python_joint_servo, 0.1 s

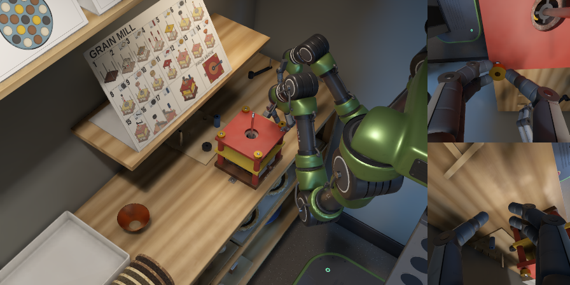R joints 6 9 123 -7 -92 -156, 534 -264 139, 8 16 -98, -87 49 0, 29, tips 0 -24 145, 12 23 146, -12 23 146. L joints -42 17 122 -14 -102 -153, 438 -83 184, -5 -12 -99, 98 -17 -3, 17, tips 0 18 145, 12 -17 146, -12 -16 146. Torso joints 602. Base. Camera -57 991 1427, 38 -53 -76, -81 -59 1
right.servo_j([0.111, 0.153, 2.154, -0.128, -1.602, -2.725])
right.gripper.move(0.029)
right.move_thumb(0.000, -0.024, 0.145)
right.move_index(0.012, 0.023, 0.146)
right.move_middle(-0.012, 0.023, 0.146)
left.servo_j([-0.725, 0.289, 2.136, -0.249, -1.774, -2.674])
left.gripper.move(0.017)
left.move_thumb(0.000, 0.018, 0.145)
left.move_index(0.012, -0.017, 0.146)
left.move_middle(-0.012, -0.016, 0.146)
torso.move(0.602)
base.move(0.000, 0.000, 0.000)

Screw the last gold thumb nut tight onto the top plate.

right.move_thumb(0.000, -0.024, 0.146)
right.move_middle(-0.012, 0.022, 0.147)
left.servo_j([-0.724, 0.274, 2.130, -0.247, -1.753, -2.669])
left.gripper.move(0.002)
left.move_thumb(0.000, 0.005, 0.141)
left.move_index(0.012, -0.004, 0.142)
left.move_middle(-0.012, -0.005, 0.142)
